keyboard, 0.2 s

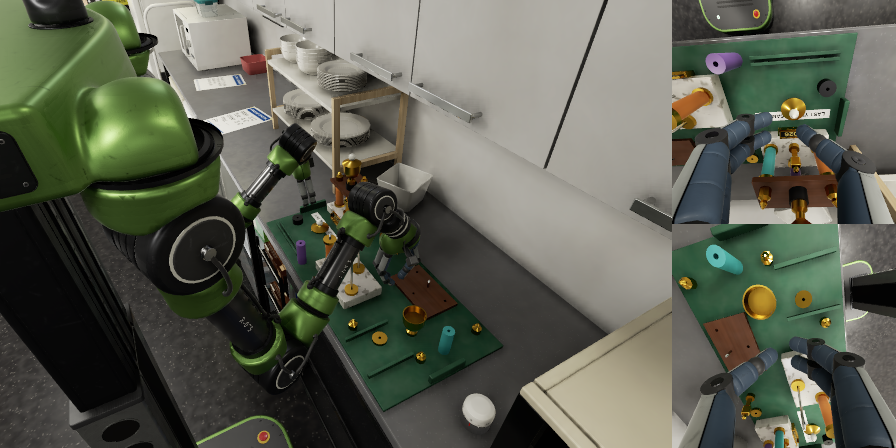R 135 678 663, 0 100 0, -95 0 -31, 13, tips 0 -16 146, 12 14 147, -12 14 147. L -94 689 1002, 12 99 5, -32 -1 95, 26, tips 0 22 145, 12 -21 147, -12 -21 147. Base. Camera 1856, 0 62 78, 100 1 0

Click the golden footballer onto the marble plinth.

R> d34 f13 s24 e2 L> d44 f1 s11 e1 l1
